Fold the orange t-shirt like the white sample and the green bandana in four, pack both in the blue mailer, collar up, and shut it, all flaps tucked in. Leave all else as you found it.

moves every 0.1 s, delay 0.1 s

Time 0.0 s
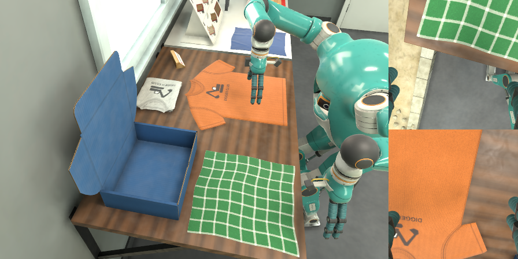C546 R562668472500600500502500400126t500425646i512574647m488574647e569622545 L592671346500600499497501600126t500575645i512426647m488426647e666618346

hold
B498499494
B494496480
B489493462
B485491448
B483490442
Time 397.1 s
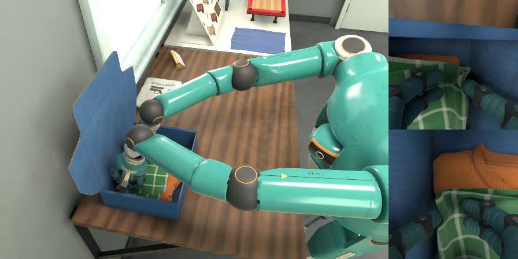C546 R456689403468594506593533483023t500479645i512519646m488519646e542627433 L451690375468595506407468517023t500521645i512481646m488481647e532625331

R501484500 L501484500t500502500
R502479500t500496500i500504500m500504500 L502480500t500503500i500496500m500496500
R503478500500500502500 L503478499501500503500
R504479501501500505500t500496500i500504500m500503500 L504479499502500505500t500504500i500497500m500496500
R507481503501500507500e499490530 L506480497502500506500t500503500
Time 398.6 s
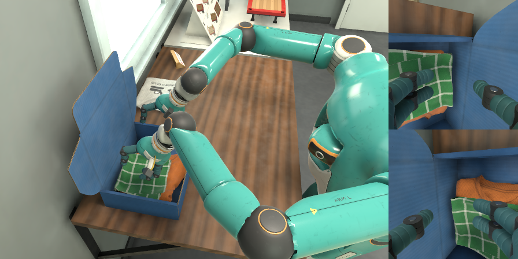C546 R473661415442581510580558485048t500467645i512532647m488531646e546615470 L464661369443581511420442514048t500533646i512468647m488468647e534610300

R512496510501500503500 L509496495500500503500
R505497505 L504498497
hold
hold
hold
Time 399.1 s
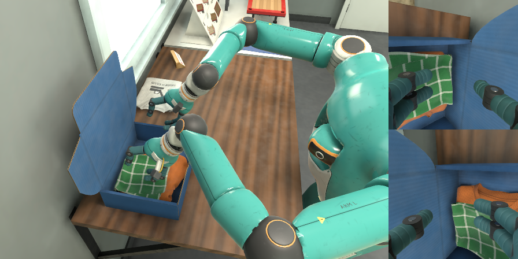C546 R477659419439579511577562486049t500466645i512532646m488533646e549614477 L467659367439579511423438514049t500534645i512467647m488467647e536609295

R500500500501500500500 L500500500500501500500
R500500501502499501500 L500500499499502501500
R500500503503497502500 L500500498498503503500
R501499504503495502500 L500499497498504504500
R502499505504494503500 L499498495497506505500
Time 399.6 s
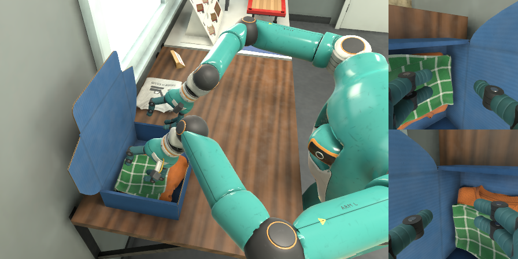C546 R477659420437577512577564490049t500466645i512532646m488533646e549614478 L467659367437577512425436518049t500534645i512467647m488467647e536609294

R501498506506493505500 L499498494496507506500
R501498508508492506500 L499498494495508507500
R502498509508491506500 L498497493494510509500
R502497509508490506500 L498497492494510509500
R501497509509489506500 L498497492494510509500e507496487
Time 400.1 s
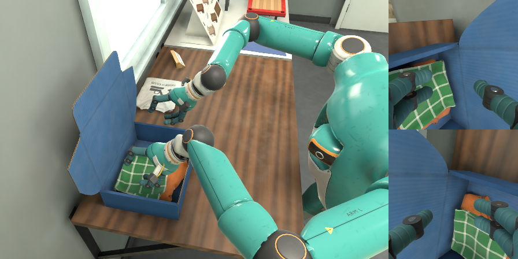C546 R477657424429569511570571510049t500466645i512532646m488533646e552613483 L466658363430570515438430535049t500534645i512467647m488467647e538609289

R501497509509489506500 L498497492494510509500
R501497510509490506500 L498496492494511509500
R500498510509490506500 L498497492495511509500
R500496509508490506500 L497496492495510509500
R500496509508490506500 L497497492494510509500
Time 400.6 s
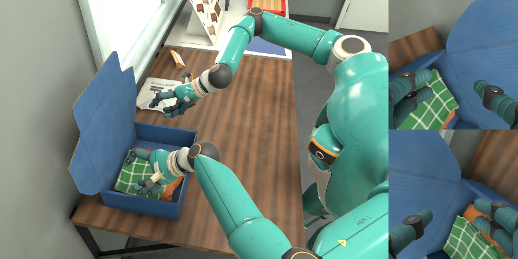C546 R478655429420559507557574535049t500466645i512532646m488533646e557611490 L465656359423559523459426553049t500534645i512467647m488467647e542608282

R500496510509489507500 L497496492494510510500
R500497509509489507500 L496497492494510509500
R500496509509490506500 L496496492494510509500
R499496510509490506500 L496495492494511509500
R499496510508489506500 L496496491495511509500
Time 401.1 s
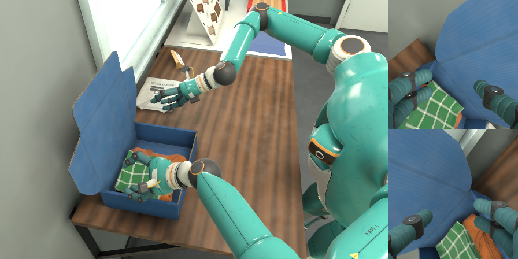C546 R477653433413548500540572557049t500466645i512532646m488533646e563610497 L463653355418549531483428567049t500534645i512467647m488467647e547609275

R499496509508489506500 L496496491495510509500
R499495510509490507500 L496495492494510510500
R499495510509490507500 L496495492494510510500
R499496510508490506500 L495496492494510509500
R498496509508489506500 L495495492494511509500e508506491
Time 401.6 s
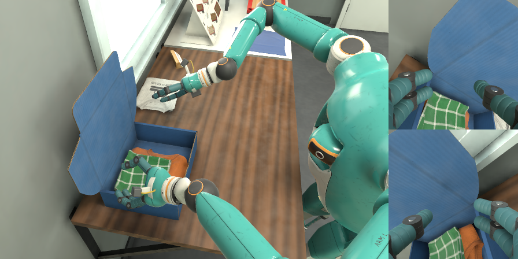C546 R477650438408539489519565574049t500466645i512532646m488533646e570608503 L461651351418539542509435576049t500534645i512467647m488467647e551609269

R498495510509489507500 L495495492494511509500e508511490
R498495510509490507500 L495495491495510509500e507510492
R497495510508490507500 L494495491495510509500e506507494
R496492511508490507500 L493492491495510510500e505504495
R497494512509490506500 L493494491495510510500e504503496
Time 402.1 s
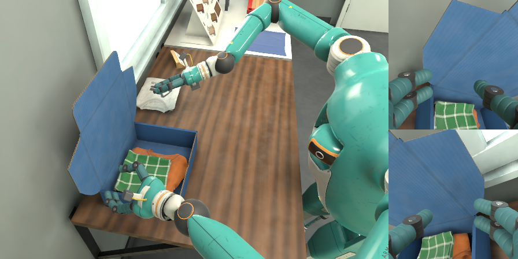C546 R475647443407530477496553585049t500466645i512533646m488533646e577607508 L458647347422530554534447578049t500534645i512467647m488467647e555613265

R496493512509490507500 L492493490495510510500e502500498
R494490513508490508500 L490490489494510510500
R493492513508490507500 L489493490494510509500
R492491512508489507500 L488491492495510510500e494491506
R491492511508489507500 L487493492495510510500e492490509
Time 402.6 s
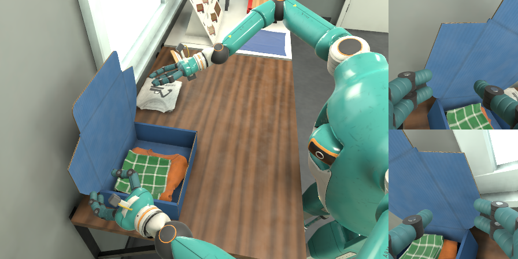C546 R473642450410523464473536589049t500466645i512533646m488533646e583607512 L453643342429523566557464574049t500534645i512467647m488467647e556612265

R490494511508490507500 L486492493495510510500
R489494509509490507500 L486494495494510509500
R488497507509490506500 L485497497494510509500e486496516
R485497506508490507500 L484497500494510509500e483497520
R482499506507491507500 L482499502495509509500e482501524
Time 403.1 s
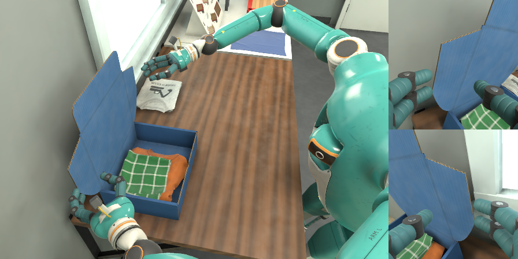C546 R467639454415519450453517587049t500466645i512533646m488533646e584614513 L446640339439519577575483564049t500534645i512467647m488467647e550608271

R480499505507492506500 L480499503496508508500e479503529
R478499504506493505500 L478500504496507507500e478505535
R480501502504495504500 L480501504497505505500e480508534
R483500502503496503500 L483498504498503504500e484509531
R488500501502497502500e489511490 L488501503498502503500e488510525
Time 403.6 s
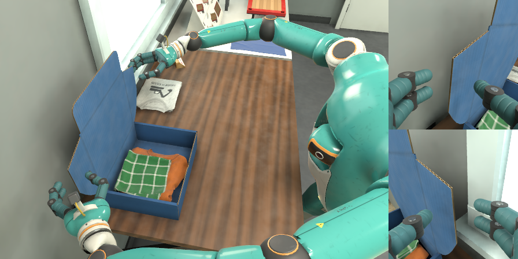C546 R456639456421517441441503580049t500466645i512533646m488533646e576625508 L435639341447517583584497554049t500534645i512467647m488467647e539610287

R492499501502499501500e493509493 L492500502499502502500e492508519
R497502500501500500500e497505497 L496501501e496505510
R499499500
R500499500
hold
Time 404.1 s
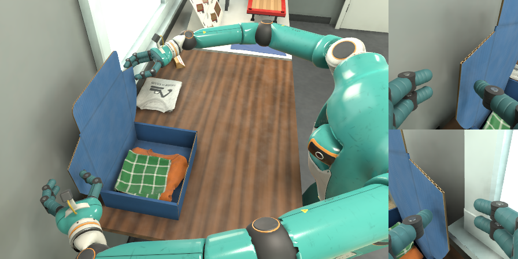C546 R454639457422517440439500579049t500466645i512533646m488533646e572629505 L432639342449517584585500552049t500534645i512467647m488467647e535613296

hold
hold
R499500495t500502500i500499500m500499500 L501500505t500498500i500502500m500502500
R498500490t500505499i500496500m500497500 L502500510t500495499i500504499m500504499
R498499486t500501500i500499500m500500501 L502500513t500499500i500501500m500501500e502490501
R498499485t500504500i500497500m500497500 L503500514t500496500i500503500m500503500e500489501
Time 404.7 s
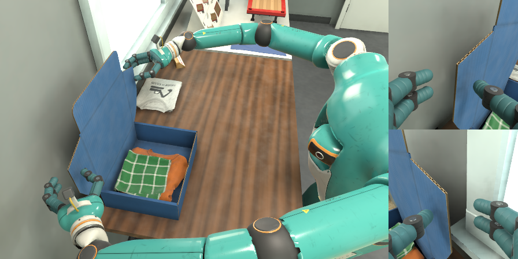C546 R453639455422518440439500579047t500468645i512532647m488532646e572629504 L433639344449517584585499552046t500532645i512469646m488469647e535613296

R498499488i500497500m500497500 L502499512m500503500e501492501
R498501492t500505500i500495500m500495500 L501500507t500495500i500505500m500505500
R499499496t500505500i500495500m500495500 L501500503t500495500i500505500m500505500
R501500499t500504500i500495500m500495500 L502500501t500495500i500505500m500505500
R502500500t500504500i500495500m500495500 L502500500t500496500i500504500m500505500
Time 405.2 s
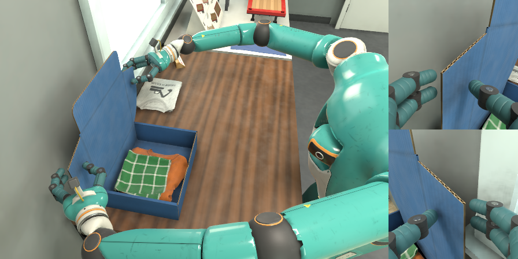C546 R452639449422517440439500579036t500474645i512526646m488528647e570628503 L434639349449517584585499552036t500526645i512473646m488474646e535609296

R503500500t500504500i500495500m500495500 L502500500t500496500i500504500m500505500
R503500499t500504500i500495500m500495500 L503500500t500496500i500504500m500504500
R503500499t500504500i500495500m500495500 L503500500t500496500i500504500m500505500
R503500500t500504500i500495500m500495500 L503500499t500496500i500504500m500504500
R503500500t500504500i500495500m500495500 L503500499t500496500i500504500m500505500
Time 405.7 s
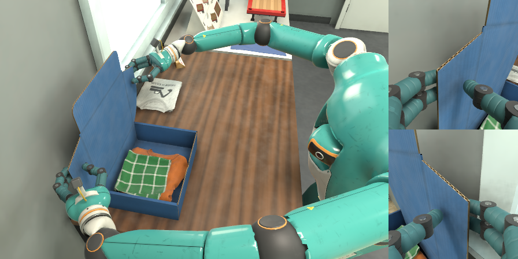C546 R453639449422517440439500579023t500480645i512519646m488520647e571628504 L435639349448517584585499552023t500520645i512479646m488480646e536608294

R502500499t500504500i500495500m500495500 L503499500500499500500t500496500i500504500m500505500
R502500499500501500500t500504500i500495500m500495500 L503500500t500496500i500504500m500505500
R502500499500502500500t500504500i500495500m500495500 L502500500500498500500t500496500i500504500m500505500
R502500499500502500500t500504500i500495500m500495500 L502500500t500496500i500504500m500499500
R502500500t500504500i500495500m500495500 L502500501499499500500t500496500i500504500
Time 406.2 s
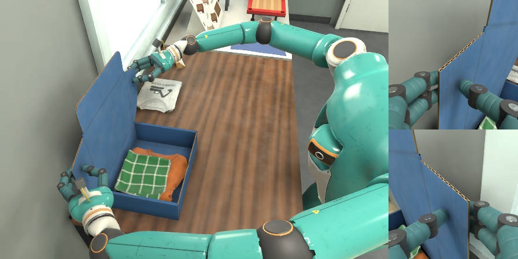C546 R455639449421517441440500580010t500485645i512512647m488513647e572627505 L436640349447517583584499554012t500514645i512485646m488486647e538606291

R501500500500501500500t500499500i500495500m500499500 L501500500500499500500t500496500i500504500
Rt500499500i500495500 L501500500500499500500t500496500i500504500
Rt500503499i500499499m500497499 Lt500496500i500505500
Rt500507498i500498499m500494498 Lt500499499i500501499m500503499
Lt500496498i500504498m500505498
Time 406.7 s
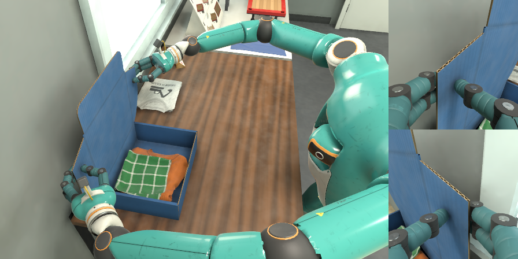C546 R455639449420517442442500581006t500486645i512507647m488512647e573626505 L437639349446517582583500555006t500509646i512489647m488484647e538605290

Ri500497498
Lt500495498i500504498
Lm500504499
hold
Le499495504
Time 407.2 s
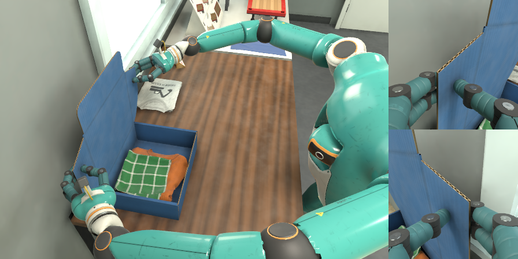C546 R455639448420517442441500581004t500488645i512507646m488511647e572626505 L437639349446517582583500555004t500509645i512490646m488485646e538605290

Le498491508
Le498490509
Le498491508
Le498491509
R502500499500502500500 L501500499500498500500e500489505
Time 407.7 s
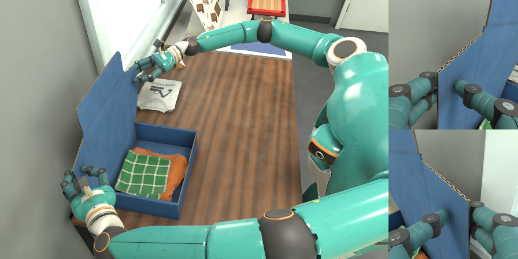C546 R455639448420517442441500581004t500488645i512507646m488511647e572626505 L437640349446517582583500555004t500509645i512490646m488486646e537602293

R505500497501506500500 L504499500500494501500e506485493
R508500495501509500500 L508500500500490500500
R509499493500510500500 L511499501500489500500
R509499493500511500500 L511499503500490500500
R508500493500511500500m500493498 L510499505500490500500
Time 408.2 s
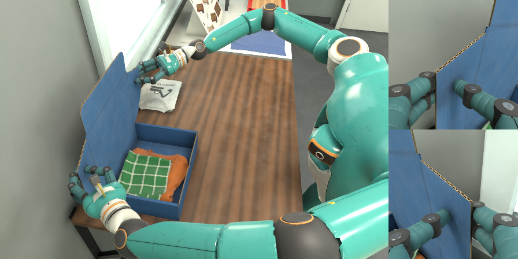C546 R458639446413517453453500588004t500489645i512508646m488512647e574614507 L440639349434517573575500567004t500508645i512489646m488484647e541595288

R507500493500510500500 L509500506500490500500
R506500492500509500500 L509500507500491500500
R505500491500508500500 L509499507501492500500t500499500i500507498m500507498e505503491
R505499489500509500500 L508499508501492500500
R505499488500509499500t500502499i500494498m500491496 L508499509500491501500
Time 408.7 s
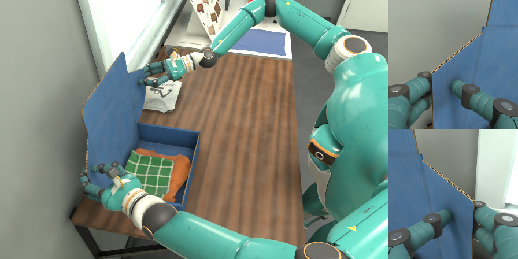C546 R462639445406517470470500595003t500491644i512509646m488512648e572600503 L445640350423517561562499578003t500505643i512488647m488483647e546597279

R505500487500509499500 L508499510500490501500
R504500486501510500500 L507499509500490500500
R504499486501510500500 L506500509499489500500
R504499485500510500500 L506500510499489500500e495487518
R503499485500510500500e484501484 L506500511500489500500e495493515
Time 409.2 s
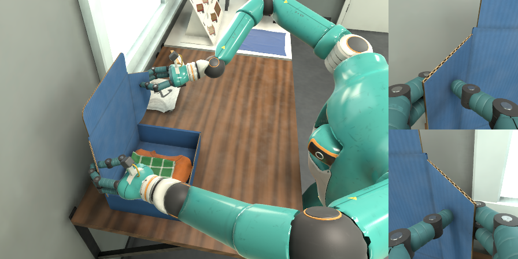C546 R464639441402517488488500599001t500492643i512509646m488511647e566596497 L449640354413518546547500588002t500506644i512489647m488485647e545587286

R502499484500510500500 L506499511500489501500e494497514
R501500484500510500500t500500501 L506500512500489501500e493497517
R501498484500510500500 L505499513500490500500i500507497
R501500484500510500500i500494498 L504500513500490500500
R500500485500510500500m500494498 L504499513500489501500
